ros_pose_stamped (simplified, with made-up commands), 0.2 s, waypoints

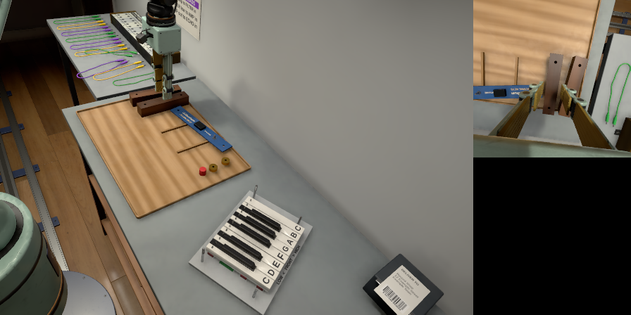R 676 263 89, -1 -1 -100, 11 99 -1, 48. Base. Camera 142 -604 732, 55 48 -69, 74 -66 13
pose: {position: {x: 0.6764, y: 0.2627, z: 0.0895}, orientation: {x: -0.053, y: -0.999, z: 0.007, w: 0.004}}
gripper: {position: 0.0479}
base: {forward: 0.0000, left: 0.0000, turn_left: 0.000}

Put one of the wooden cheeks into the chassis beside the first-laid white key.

pose: {position: {x: 0.6766, y: 0.2627, z: 0.0895}, orientation: {x: -0.055, y: -0.998, z: 0.002, w: 0.001}}
base: {forward: 0.0002, left: 0.0003, turn_left: 0.001}
